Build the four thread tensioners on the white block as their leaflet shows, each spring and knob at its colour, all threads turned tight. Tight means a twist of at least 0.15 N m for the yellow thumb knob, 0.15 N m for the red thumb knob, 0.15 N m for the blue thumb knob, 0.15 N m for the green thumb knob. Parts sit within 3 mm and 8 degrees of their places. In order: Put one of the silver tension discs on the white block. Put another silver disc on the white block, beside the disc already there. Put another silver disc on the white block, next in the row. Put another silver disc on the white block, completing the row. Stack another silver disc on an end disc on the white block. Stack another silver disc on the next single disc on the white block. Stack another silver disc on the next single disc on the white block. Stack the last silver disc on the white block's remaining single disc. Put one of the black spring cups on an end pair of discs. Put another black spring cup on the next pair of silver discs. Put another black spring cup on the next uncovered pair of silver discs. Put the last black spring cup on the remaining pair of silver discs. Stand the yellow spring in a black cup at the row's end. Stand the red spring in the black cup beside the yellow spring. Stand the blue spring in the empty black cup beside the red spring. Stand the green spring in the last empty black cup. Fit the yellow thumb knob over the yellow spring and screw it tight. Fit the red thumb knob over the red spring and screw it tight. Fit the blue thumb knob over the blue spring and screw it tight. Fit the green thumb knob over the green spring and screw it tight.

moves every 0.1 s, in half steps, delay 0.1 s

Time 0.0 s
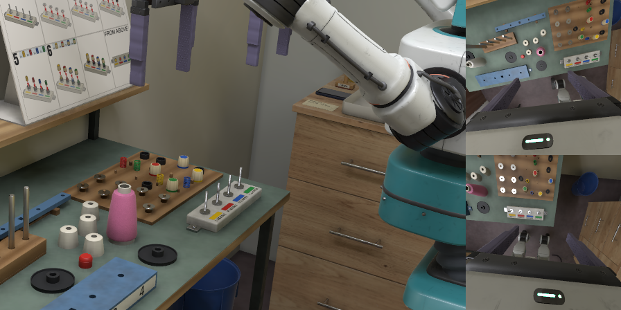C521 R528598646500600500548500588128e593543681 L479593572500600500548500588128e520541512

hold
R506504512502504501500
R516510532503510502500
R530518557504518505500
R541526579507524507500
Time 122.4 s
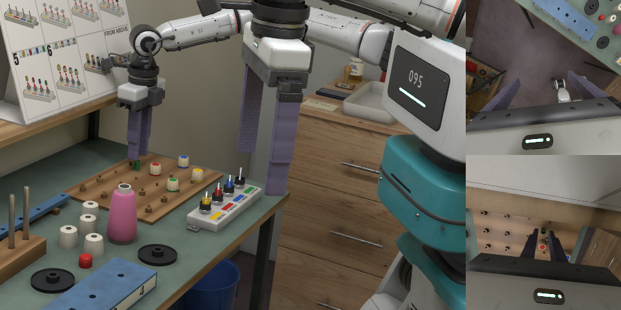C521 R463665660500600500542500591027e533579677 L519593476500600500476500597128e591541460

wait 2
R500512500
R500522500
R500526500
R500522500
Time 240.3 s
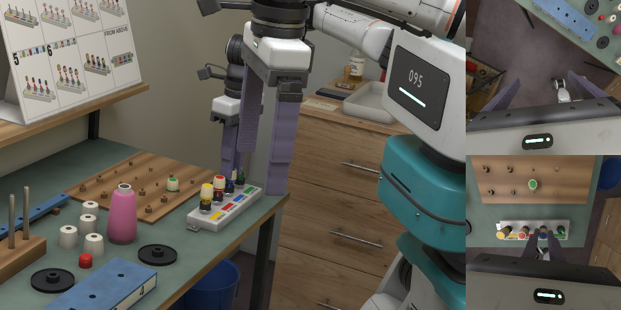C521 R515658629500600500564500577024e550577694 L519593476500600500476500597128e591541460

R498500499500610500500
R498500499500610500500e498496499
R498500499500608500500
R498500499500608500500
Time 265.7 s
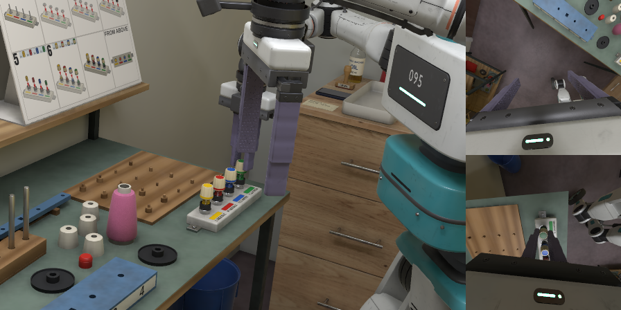C521 R521658642500600500571500430024e564583703 L519593476500600500476500597128e591540460

R500502500500608500500 Le498506496
R500502500500610500500
R500502500500610500500e500498500
R500502500500610500500
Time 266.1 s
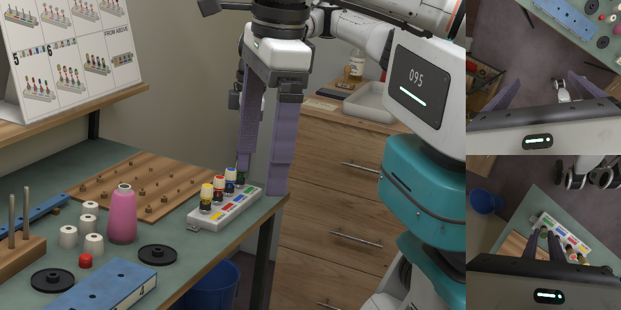C521 R521658642500600500497500400024e564583703 L519593476500600500476500597128e591541459

R500502500500608500500
R500502500500608500500
R500502500500610500500
R500502500500610500500
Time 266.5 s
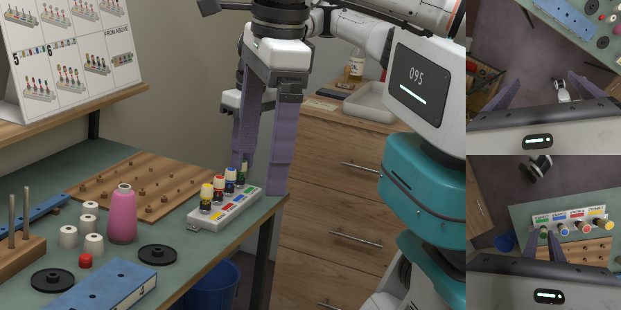C521 R521658642500600500425500434024e564582702 L519593476500600500476500597128e591541459

R500502500500608500500
R500502500500608500500
R500502500500586500500
R500502500500542500500
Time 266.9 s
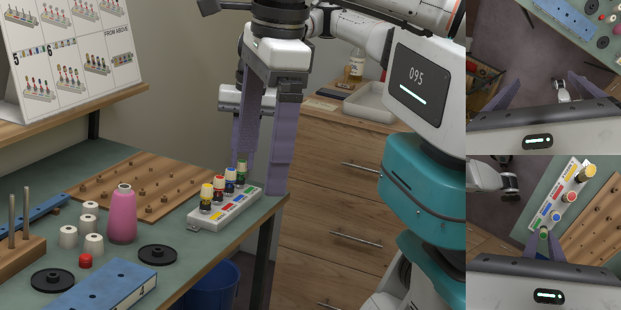C521 R521658642500600500402500518024e564583702 L519593476500600500476500597128e591541459

hold
hold
R500502500500500500511
hold
hold
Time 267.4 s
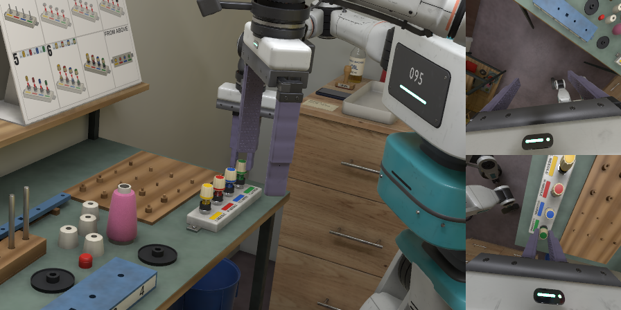C521 R521658642500600500404500529024e564583702 L519593476500600500476500597128e591541459

hold
R500500500
hold
R500500500500492500500
R500500500500454500500
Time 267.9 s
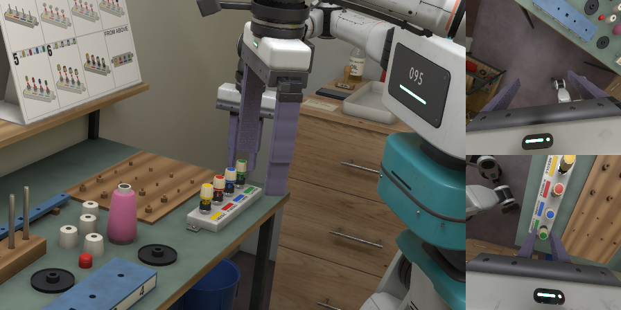C521 R521658642500600500404500528035e564583702 L519593476500600500476500597128e591541459

R500500500500412500500
R500500500500394500500
R500500500499392502500
R500500500499392502500
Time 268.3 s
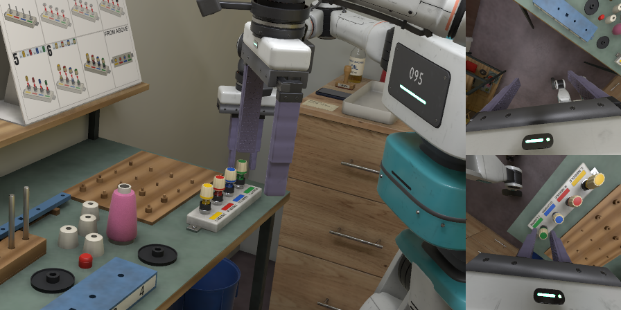C521 R521658642500600500406500465035e564583703 L519593476500600500476500597128e591540459

R500500500500390500500
R500500500500390500500
R500500500500392500500
R500500500500392500500
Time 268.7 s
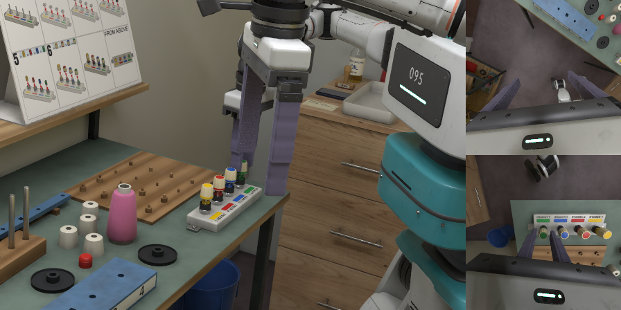C521 R521658641500600500462500407035e564584703 L519593476500600500476500597128e591541459

R500500500500390500500
R500500500500390500500e500494500
R500500500500392500500
R500500500500392500500
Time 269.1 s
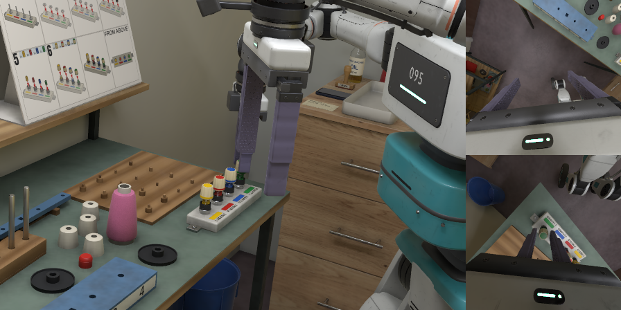C521 R521658642500600500533500406035e564583703 L519593476500600500476500597128e591540459

R500500500500390500500
R500500500500390500500
R500500500500392500500
R500500500500392500500
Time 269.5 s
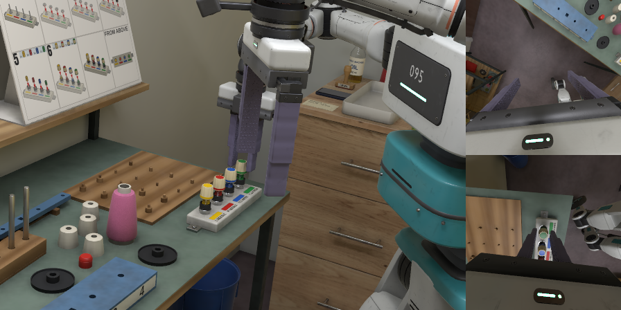C521 R521658642500600500595500469035e564583703 L519593476500600500476500597128e591540459

R500500500500392500500
R500500500500392500500
R500500500500390500500
R500500500500390500500
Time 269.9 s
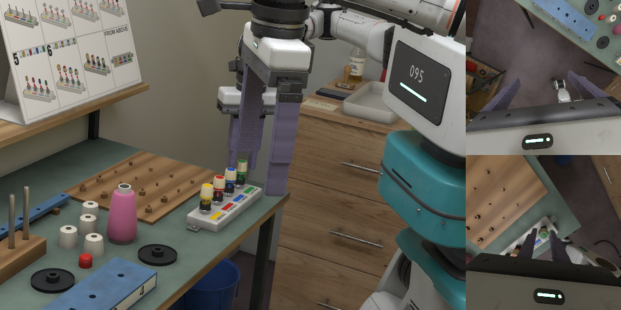C521 R521658642500600500592500539035e564584703 L519593476500600500476500597128e591540459

R500500500500392500500
R500500500501392498500e498492499 Le502500501
R500500500501390498500
R499498502500390500500
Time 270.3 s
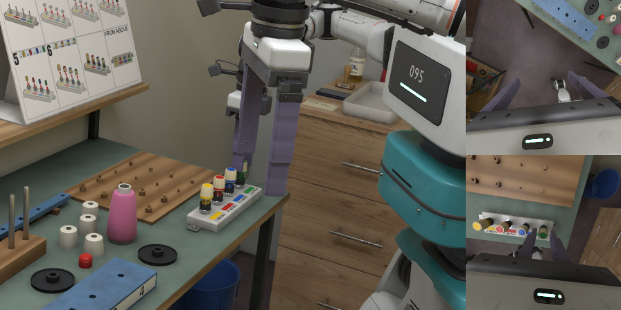C521 R521658641500600500524500597035e564583703 L519593476500600500476500597128e591540459

R502500501500392500500
R500500500500392500500
R500500500500398500500
R500500500500436500500
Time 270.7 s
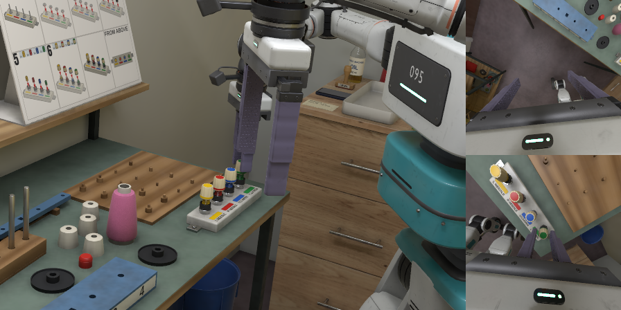C521 R521658642500600500454500589035e564583703 L519593476500600500476500597128e591540459

hold
hold
R500500500500500500465
hold
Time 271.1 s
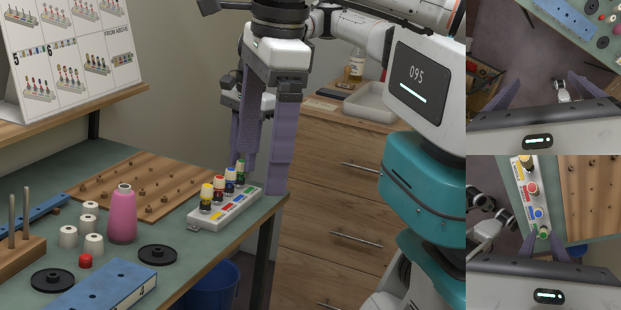C521 R521658642500600500431500572035e564583703 L519593476500600500476500597128e591540459

hold
hold
R500500500500508500500
R500500500500546500500
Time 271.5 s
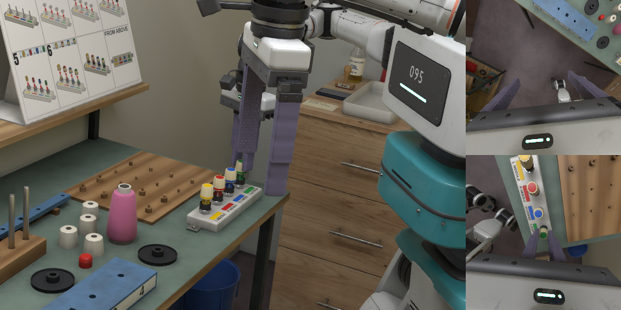C521 R521658642500600500431500572024e564583703 L519593476500600500476500597128e591540459

R500500500500586500500
R500500500500606500500
R500500500500610500500
R500500500500608500500
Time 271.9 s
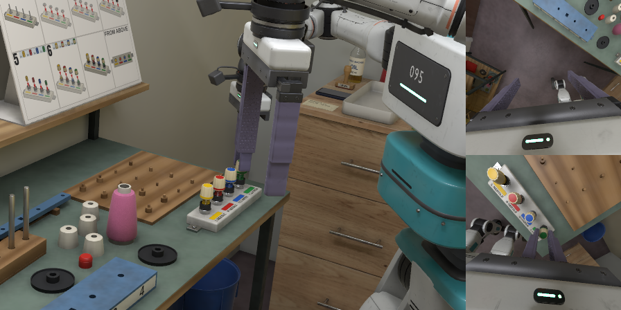C521 R521658642500600500488500599024e564584703 L519593476500600500476500597128e591540459

R500500500500608500500
R500500500500610500500
R500500500500610500500e498494499 Le502500501
R500500500500608500500
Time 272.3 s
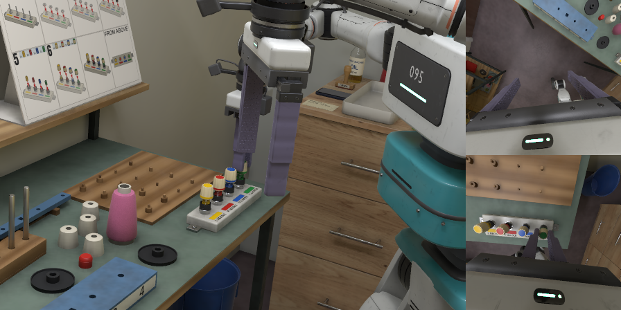C521 R521658641500600500565500576024e564583703 L519593476500600500476500597128e591540459

R500500500500608500500
R500500500500610500500
R500500500500610500500
R500502500500608500500
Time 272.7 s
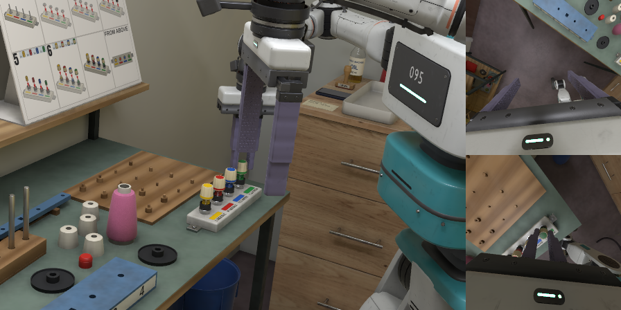C521 R521658641500600500599500515024e564583703 L519593476500600500476500597128e591540459

R500502500500608500500
R500502500500610500500
R502502501500610500500
R502502501500608500500
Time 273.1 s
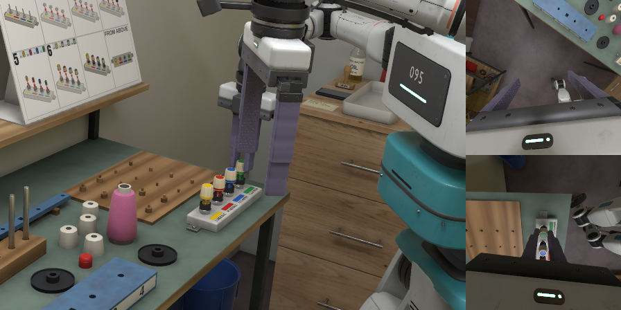C521 R521658641500600500578500438024e564584703 L519593476500600500476500597128e591540459

R502502501500608500500
R500502500500610500500e500494500 Le502500501
R500502500500610500500
R500502500500610500500
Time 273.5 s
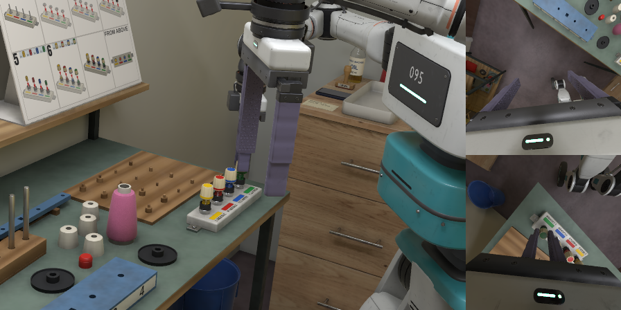C521 R521658642500600500497500400024e564583702 L519593476500600500476500597128e591540459

R502502501500608500500
R500502500500608500500
R500502500500610500500
R500502500500610500500
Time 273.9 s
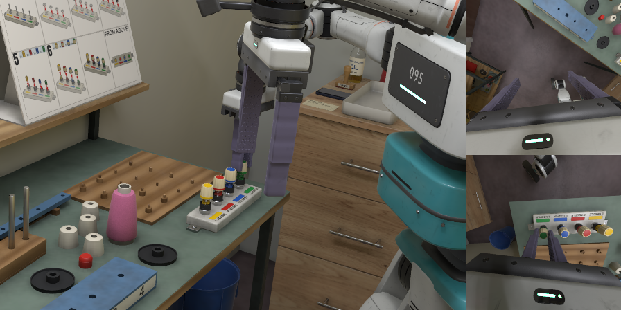C521 R521658642500600500425500434024e564584702 L519593476500600500476500597128e591540459

R500502500500608500500
R500502500500608500500
R500502500500602500500
R500502500500564500500
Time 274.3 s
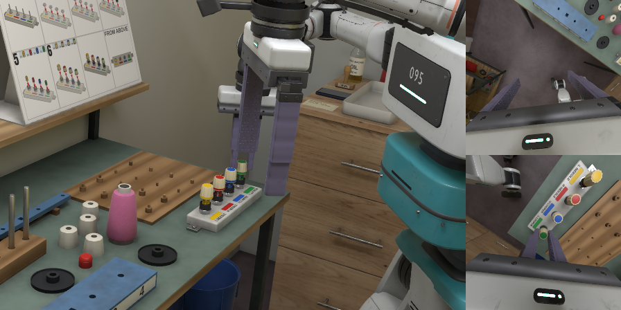C521 R521658642500600500400500500024e564584703 L519593476500600500476500597128e591540459

R500502500500522500500
hold
hold
R500502500500500500511
hold
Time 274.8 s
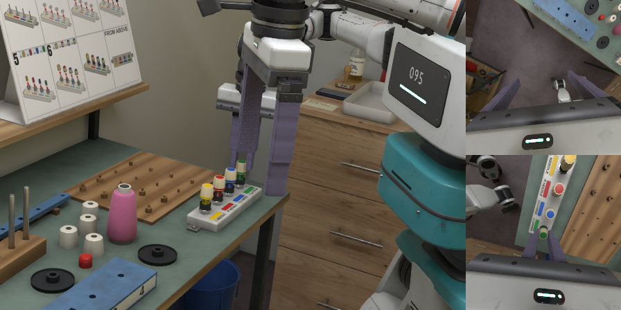C521 R521658642500600500404500528024e564584703 L519593476500600500476500597128e591540459

hold
hold
R500500500499474502500
R500498500499432502500
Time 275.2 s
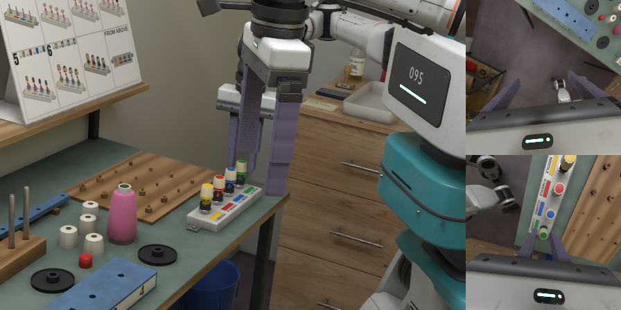C521 R521659642500600500403500526035e564584703 L519593476500600500476500597128e591540459

R500498500500402500500
R500500500500392500500
R498500499500390500500
R500500500500390500500
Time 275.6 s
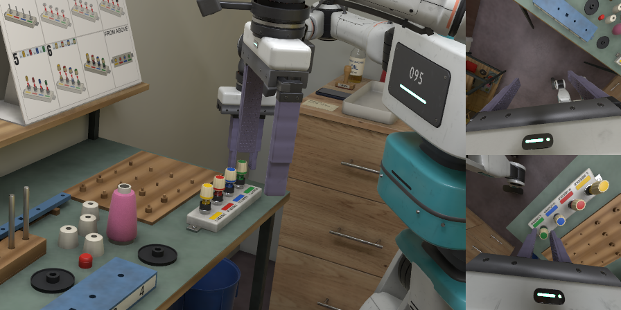C521 R521658642500600500406500465035e564584703 L519593476500600500476500597128e591540459

R500500500500392500500
R500500500500392500500
R500500500500390500500
R500500500499390502500
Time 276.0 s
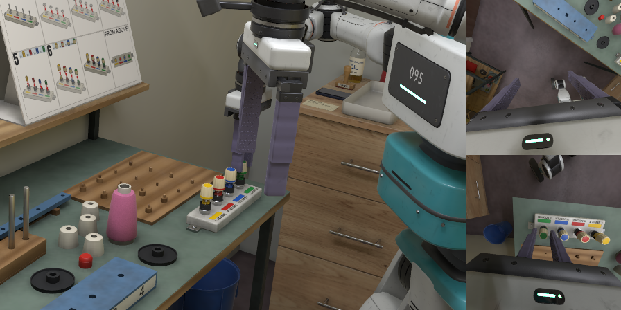C521 R521658642500600500472500404035e564585703 L519593476500600500476500597128e591540459

R500500500499392502500
R500500500500392500500
R500500500500392500500e496494499
R500500500500390500500
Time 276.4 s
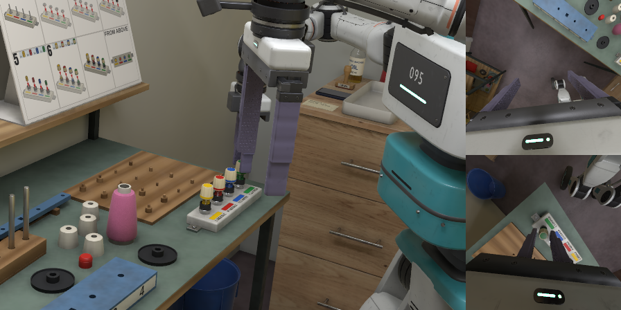C521 R521658642500600500542500409035e564585703 L519593476500600500476500597128e591540459

R500500500500390500500
R500502500500392500500
R500500500500392500500
R500500500500392500500
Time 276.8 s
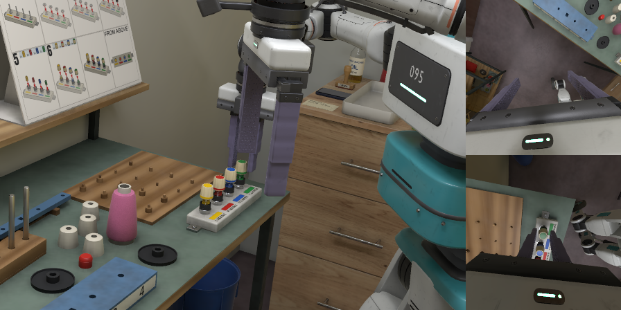C521 R521659642500600500595500469035e564584703 L519593476500600500476500597128e591539459

R500500500500390500500
R500500500500390500500
R500500500500392500500
R500500500500392500500
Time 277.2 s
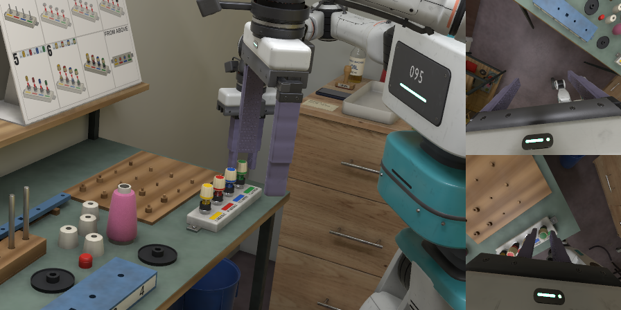C521 R521659642500600500587500549035e565584703 L519593476500600500476500597128e591539459

R500500500500390500500
R500500500501390498500
R500500500501392498500e496494499 Le502500501
R500500500500392500500
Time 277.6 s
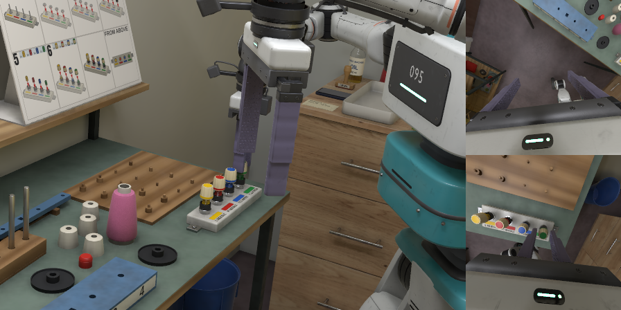C521 R521659642500600500513500599035e564584703 L519593476500600500476500597128e591539459

R500498500499392502500
R500500500500390500500
R500500500500416500500
R500500500500460500500
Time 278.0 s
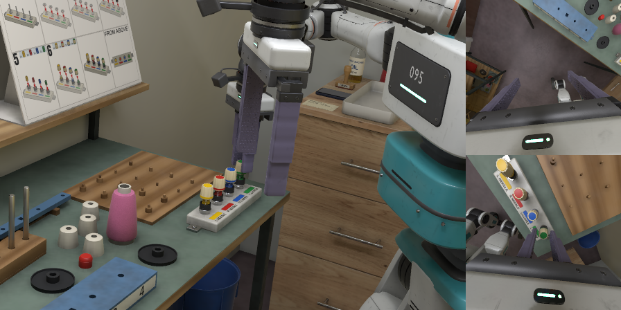C521 R521658642500600500445500583035e564584703 L519593476500600500476500597128e591539459

hold
hold
R500500500502500501465
hold
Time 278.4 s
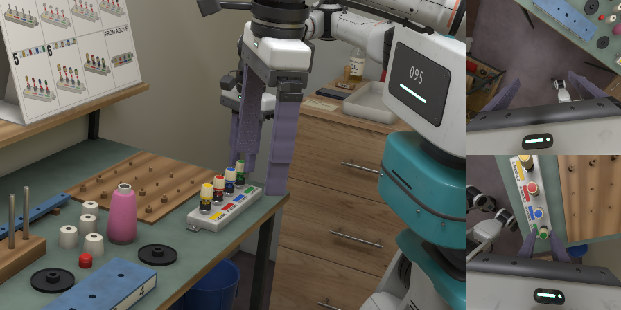C521 R521658642500600500431500572035e564584703 L519593476500600500476500597128e591539459

hold
hold
hold
hold
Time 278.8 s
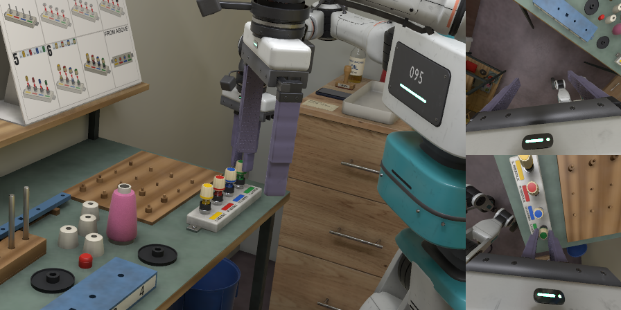C521 R521658642500600500431499572024e564584703 L519593476500600500476500597128e591539459

R500502500498524499500
R500502500498568499500
R500502500500600500500
R500502500500608500500
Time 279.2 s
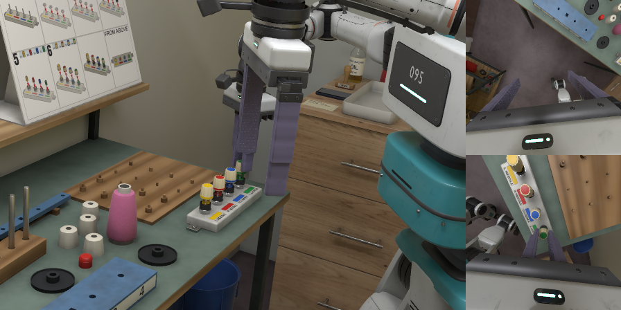C521 R521658642500600500449500586024e564584703 L519593476500600500476500597128e591539459

R500502500500608500500
R500502500500610500500
R500502500500610500500
R500502500500608500500
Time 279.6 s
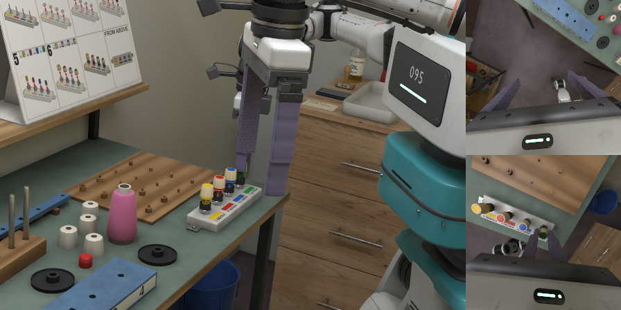C521 R521658642500600500529500596024e564585703 L519593476500600500476500597128e591539459

R500502500500608500500e500494500 Le502500501
R500502500500610500500
R500502500500610500500
R500502500500608500500
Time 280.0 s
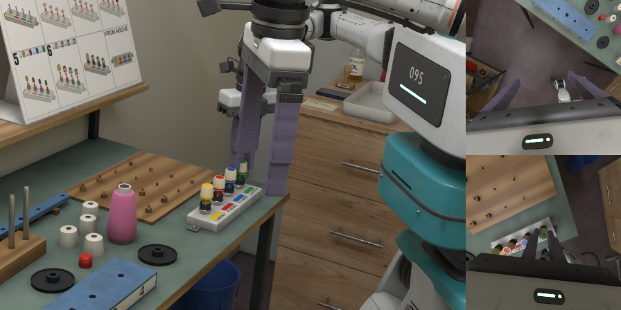C521 R521658641500600500590500544024e564584703 L519593476500600500476500597128e591539460

R500502500500608500500
R500502500500610500500
R500502500500610500500
R500502500500610500500
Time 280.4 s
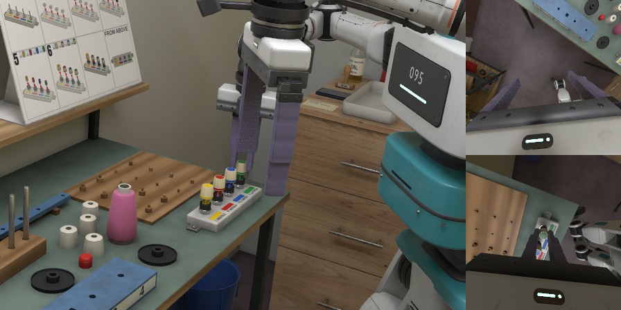C521 R521659641500600500589500455024e564584703 L519593476500600500476500597128e591539460

R500502500500608500500
R502502501500608500500
R502502501500610500500
R500502500500610500500
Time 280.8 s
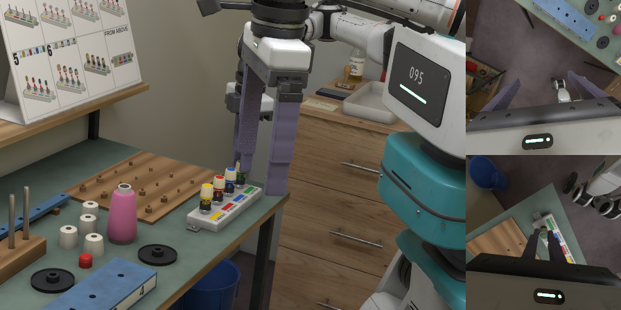C521 R521659641500600500538500407024e564585703 L519593476500600500476500597128e591539460

R500502500500608500500e497494500
R500502500500608500500
R500502500500610500500
R500502500500610500500
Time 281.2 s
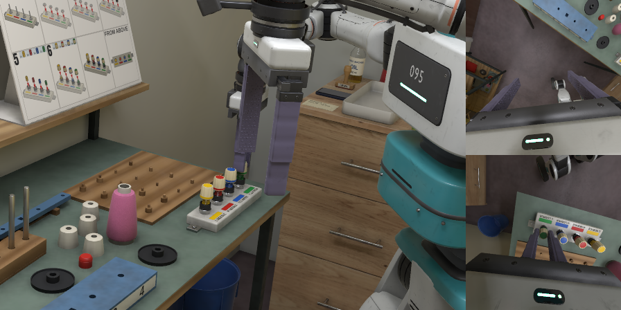C521 R521659642500600500449500414024e564584703 L519593476500600500476500597128e591539459

R500502500500610500500
R500502500500608500500
R500502500500608500500
R500502500500610500500
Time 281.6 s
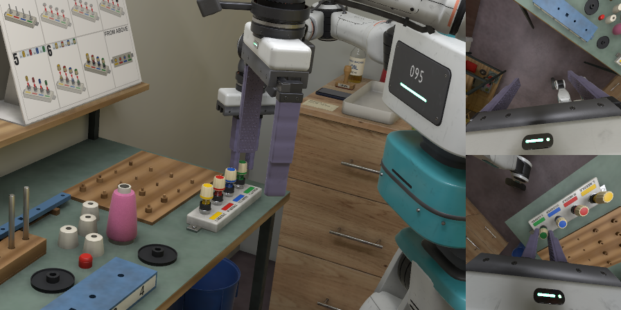C521 R521659642500600500405500469024e564584703 L519593476500600500476500597128e591539459

R500502500500586500500
R500502500500540500500
R500502500500510500500
hold
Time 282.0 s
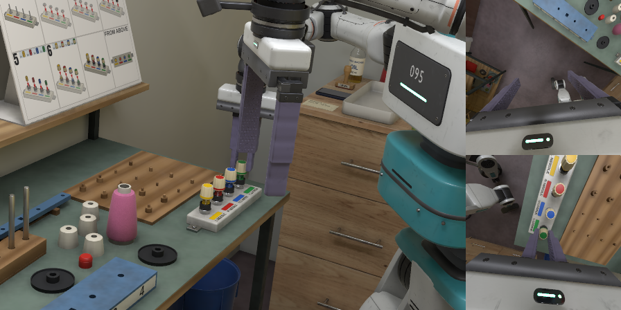C521 R521659642500600500404500528024e564585703 L519593476500600500476500597128e591539459

hold
R500502500500498500511
hold
hold
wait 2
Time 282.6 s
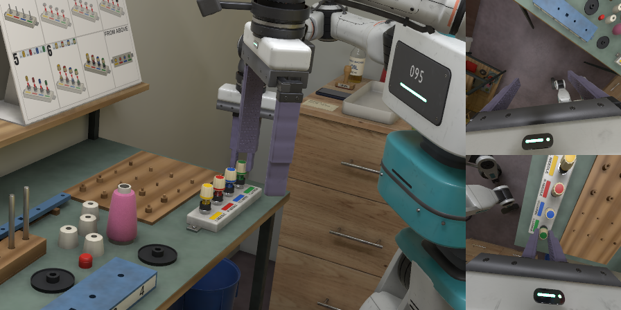C521 R521659642500600500404500528035e564585703 L519593476500600500476500597128e591539459

hold
R500500500500476500500
R500500500500432500500
R500500500500402500500
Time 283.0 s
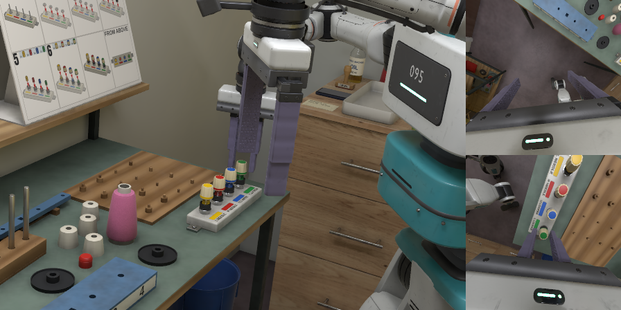C521 R521659642500600500401500514035e564585703 L519593476500600500476500597128e591539459

R500500500500394500500
R500500500500392500500
R500500500500392500500
R500500500500392500500
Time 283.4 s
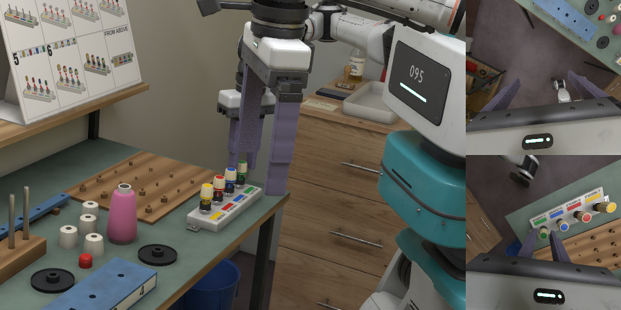C521 R521659642500600500421500439035e564585703 L519593476500600500476500597128e591539459

R500500500500392500500
R500500500500392500500
R500500500500392500500
R500500500500392500500
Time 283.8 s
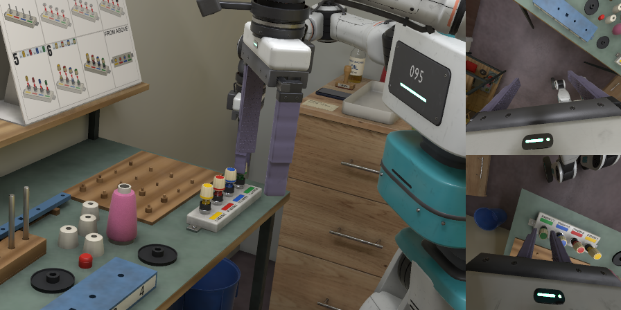C521 R521659642500600500491500400035e564585703 L519593476500600500476500597128e591539459

R500500500500392500500
R500500500500392500500
R500500500500392500500
R500500500500394500500e499494502
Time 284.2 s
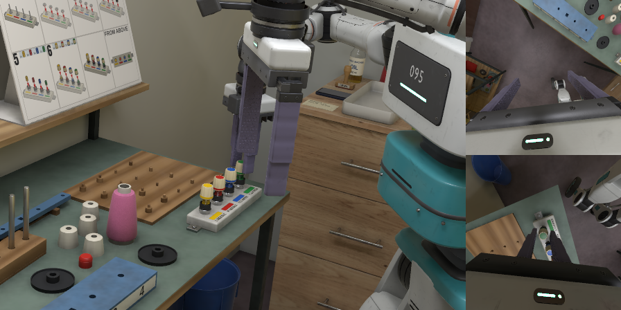C521 R521659642500600500573500432035e564586703 L519593476500600500476500597128e591539459

R500500500498394499500
R500498500498392499500
R500500500500392500500
R500500500500416500500
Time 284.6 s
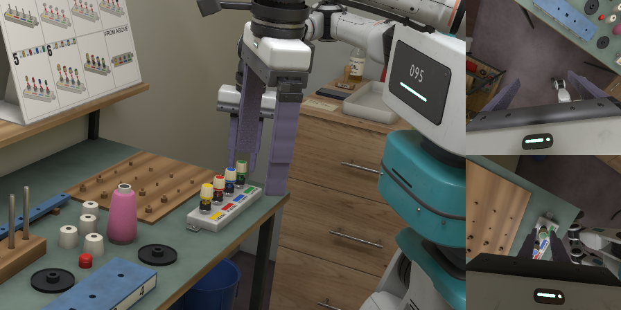C521 R521659642500600500600500496035e564585703 L519593476500600500476500597128e591539459

R500500500500460500500
R500500500500490500500
hold
R500500500500500500465
